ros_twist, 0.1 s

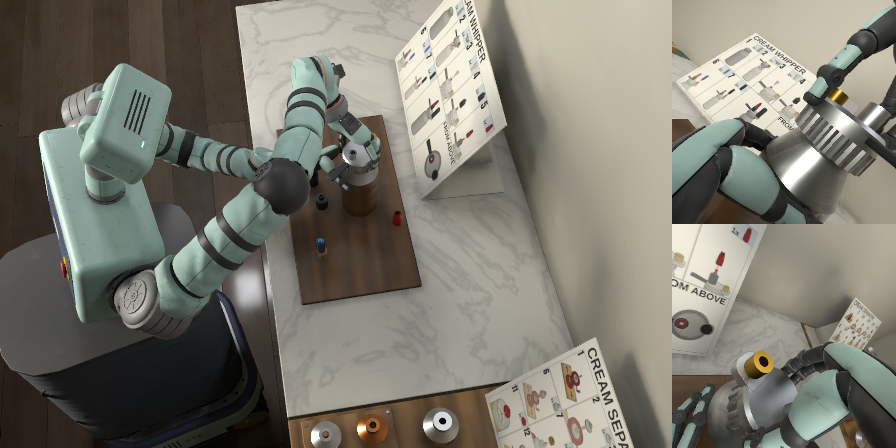R 572 -26 210, 0 -1 -100, 50 -87 0, 65, tips 15 0 105, 19 78 105, 3 77 105. L 575 -21 133, 58 -81 -9, -81 -58 1, 78, tips 12 8 104, 18 -85 106, 3 -80 107. Base. Camera 235 -810 1469, 16 45 -88, 92 -38 -3

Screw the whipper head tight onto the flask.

right_twist: {linear: {x: -0.001, y: 0.004, z: 0.126}, angular: {x: 0.06, y: 0.07, z: 1.91}}
right_gripper: {position: 0.074}
right_thumb: {thumb_x: -0.009, thumb_y: -0.040, thumb_z: 0.001}
right_index: {index_x: -0.011, index_y: 0.067, index_z: 0.000}
right_middle: {middle_x: 0.000, middle_y: 0.063, middle_z: 0.000}
left_twist: {linear: {x: -0.003, y: -0.004, z: 0.002}, angular: {x: 0.00, y: 0.00, z: 0.00}}
left_gripper: {position: 0.062}
left_thumb: {thumb_x: 0.000, thumb_y: 0.000, thumb_z: 0.000}
left_index: {index_x: 0.000, index_y: 0.000, index_z: 0.000}
left_middle: {middle_x: 0.000, middle_y: 0.000, middle_z: 0.000}
cmd_vel: {linear: {x: 0.000, y: 0.000}, angular: {z: 0.00}}
